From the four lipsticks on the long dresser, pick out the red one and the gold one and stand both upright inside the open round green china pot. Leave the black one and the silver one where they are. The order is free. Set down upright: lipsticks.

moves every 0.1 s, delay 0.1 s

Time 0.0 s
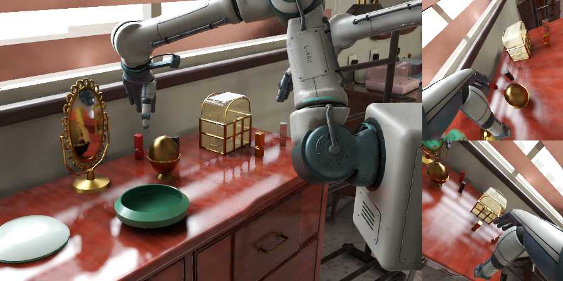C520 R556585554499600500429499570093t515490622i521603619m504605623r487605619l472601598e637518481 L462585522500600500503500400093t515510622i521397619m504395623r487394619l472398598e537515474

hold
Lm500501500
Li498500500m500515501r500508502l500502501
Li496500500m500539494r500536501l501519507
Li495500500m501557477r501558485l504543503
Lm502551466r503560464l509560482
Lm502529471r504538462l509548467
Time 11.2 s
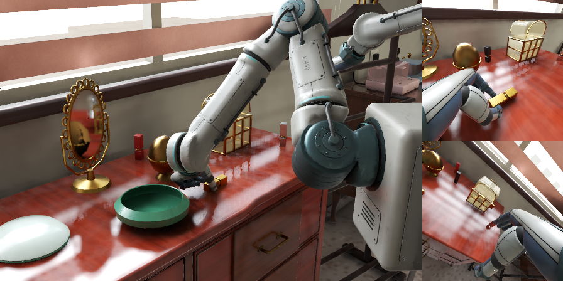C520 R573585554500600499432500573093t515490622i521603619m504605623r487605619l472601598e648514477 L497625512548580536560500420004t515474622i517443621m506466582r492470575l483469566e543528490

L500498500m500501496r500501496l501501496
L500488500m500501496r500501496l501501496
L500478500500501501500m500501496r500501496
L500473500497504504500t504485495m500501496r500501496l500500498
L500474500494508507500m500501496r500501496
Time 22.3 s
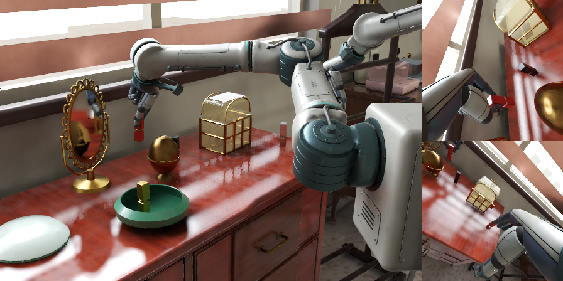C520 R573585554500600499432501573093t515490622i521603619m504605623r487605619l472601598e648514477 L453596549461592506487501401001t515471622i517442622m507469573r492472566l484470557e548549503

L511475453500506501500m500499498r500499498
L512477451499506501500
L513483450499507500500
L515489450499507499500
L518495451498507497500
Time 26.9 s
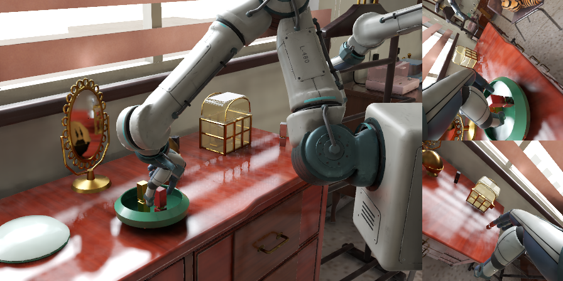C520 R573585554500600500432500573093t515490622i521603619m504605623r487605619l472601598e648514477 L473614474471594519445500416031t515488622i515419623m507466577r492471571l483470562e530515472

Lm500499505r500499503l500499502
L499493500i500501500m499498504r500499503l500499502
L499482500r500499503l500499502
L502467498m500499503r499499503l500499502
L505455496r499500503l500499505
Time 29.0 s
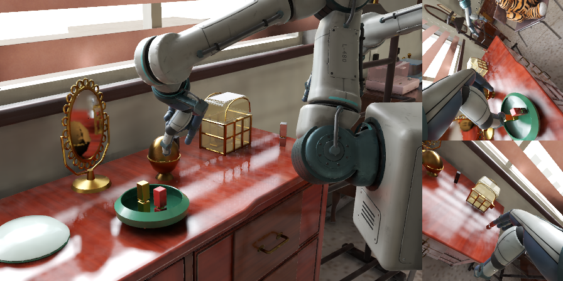C520 R573585554500600500432500573093t515490622i521603619m504605623r487605619l472601598e648514477 L483583468471594519445500416032t515488622i515418623m507464587r491469579l482468570e555512469

done
